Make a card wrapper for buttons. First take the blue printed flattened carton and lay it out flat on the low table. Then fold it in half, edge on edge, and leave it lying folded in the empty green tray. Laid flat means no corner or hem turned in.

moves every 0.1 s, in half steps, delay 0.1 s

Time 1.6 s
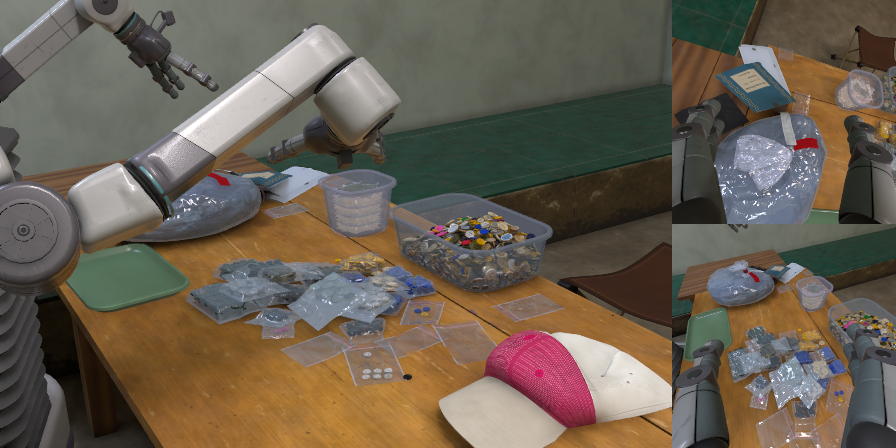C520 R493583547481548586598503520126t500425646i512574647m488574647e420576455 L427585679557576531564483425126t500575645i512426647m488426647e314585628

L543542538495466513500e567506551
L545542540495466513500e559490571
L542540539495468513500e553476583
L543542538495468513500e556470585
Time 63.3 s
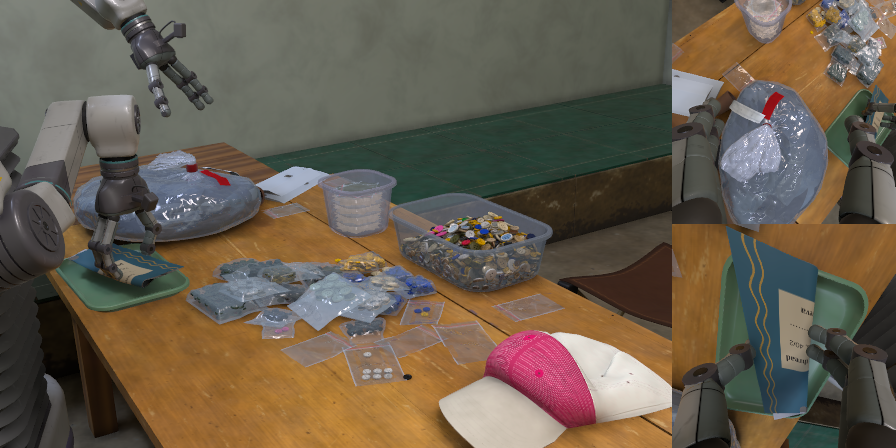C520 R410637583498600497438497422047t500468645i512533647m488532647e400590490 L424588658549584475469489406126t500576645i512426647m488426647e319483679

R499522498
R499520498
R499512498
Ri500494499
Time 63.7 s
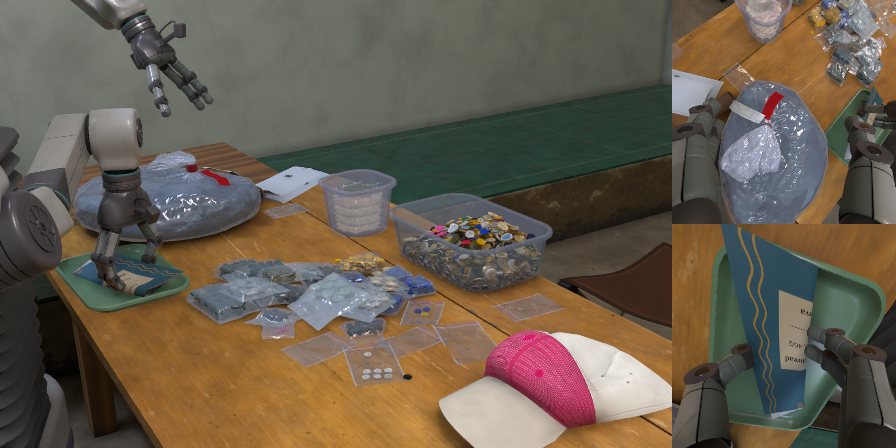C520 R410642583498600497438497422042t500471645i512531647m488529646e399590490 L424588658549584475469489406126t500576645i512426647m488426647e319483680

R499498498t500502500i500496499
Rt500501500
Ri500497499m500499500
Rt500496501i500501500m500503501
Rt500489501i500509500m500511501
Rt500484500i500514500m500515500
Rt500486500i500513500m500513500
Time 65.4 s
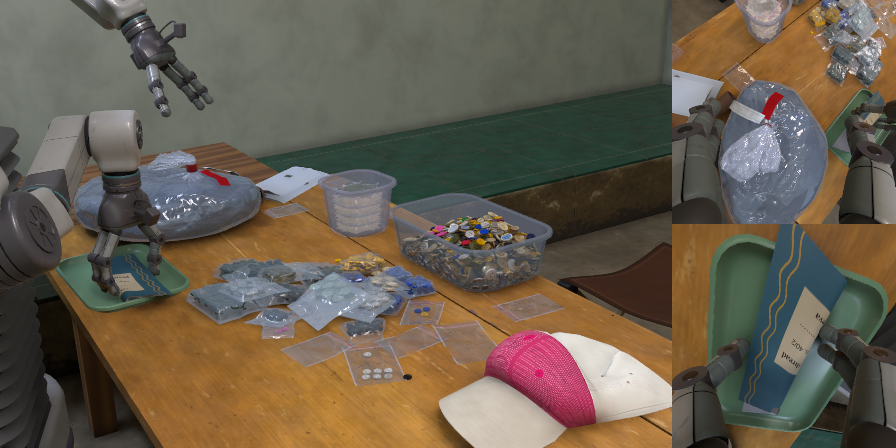C520 R410642583498600497438497422073t500454646i512544647m488545647e399590490 L424588658549584475469489406126t500576645i512426647m488426647e319483680

R503444493
R509436489502502499500
R526436475507506495500
R542440459513512491500
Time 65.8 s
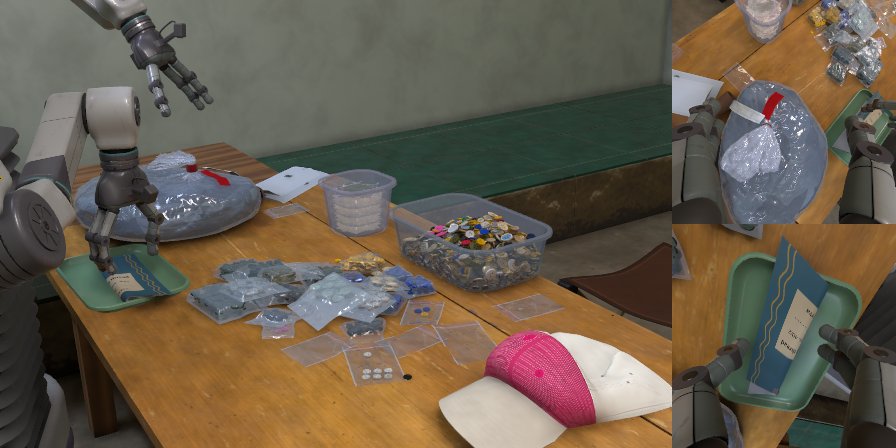C520 R411631582499600498438498422073t500454646i512544647m488545647e401590490 L424588658549584475469489406126t500576645i512426647m488426647e319483680

R559448445519518489500e507504432
R567458439521520488500e501502421
R572462435521520485500e501498417
R574460434523520484500e497494415
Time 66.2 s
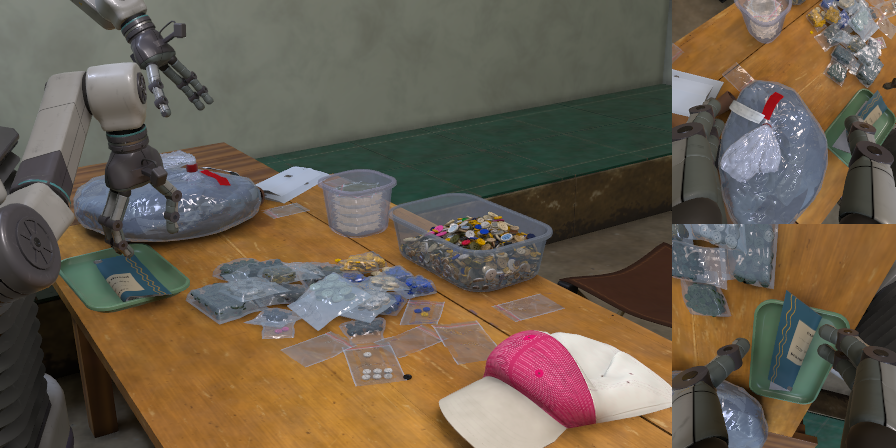C520 R423620572506599510429512430073t500454646i512544647m488545647e402590476 L424588658548584475469489406126t500576645i512426647m488426647e319484680

R570460437523520484500
R570460437523520484500
R570462437523522487500
R565464440521520488500
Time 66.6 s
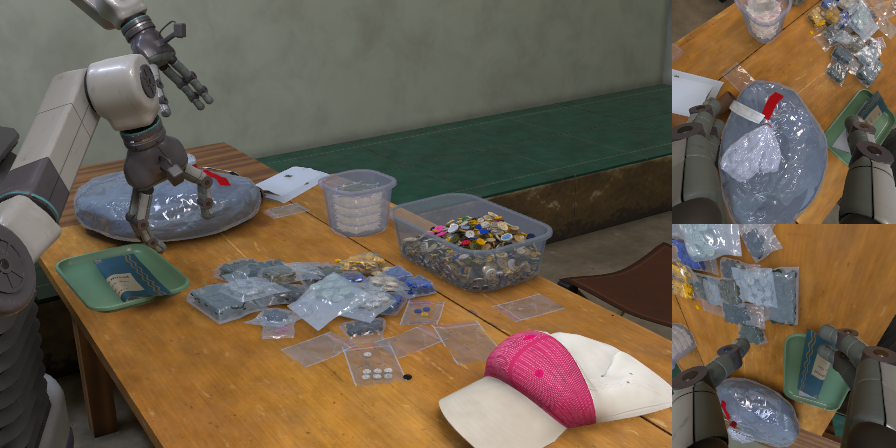C520 R439612558521594525422532445073t500454646i512544647m488545647e401588457 L424588658549584475469489406126t500576645i512426647m488426647e319484679

R541476462513512491500
hold
hold
hold
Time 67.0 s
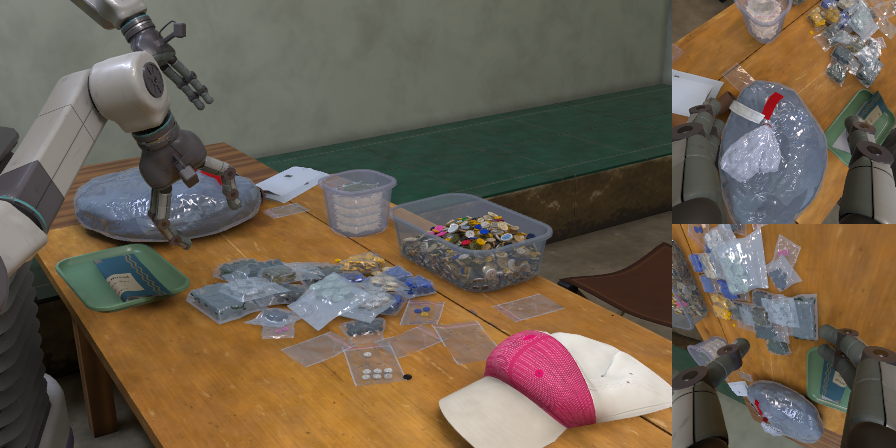C520 R449607550529590532420541457073t500454646i512544647m488545647e399586447 L424588658549584475469489406126t500576645i512426647m488426647e319484680

hold
hold
hold
hold
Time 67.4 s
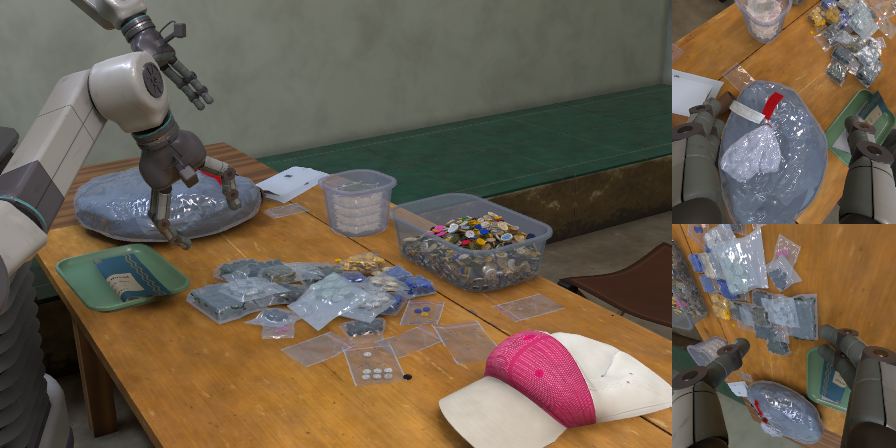C520 R448607550529590532420541456073t500454646i512544647m488545647e399586448 L424588658549584475469489406126t500576645i512426647m488426647e319484680

hold
hold
hold
hold
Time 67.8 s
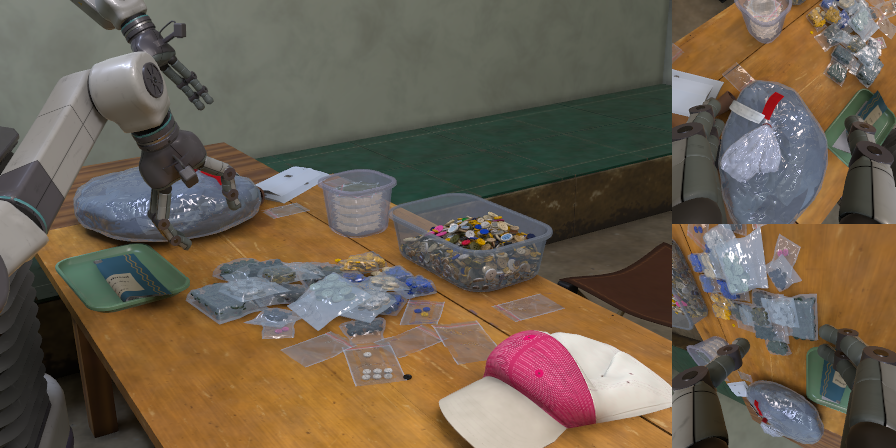C520 R448607550529590532420541456073t500454646i512544647m488545647e399586448 L424588658549584475469489406126t500576645i512426647m488426647e319484680

done
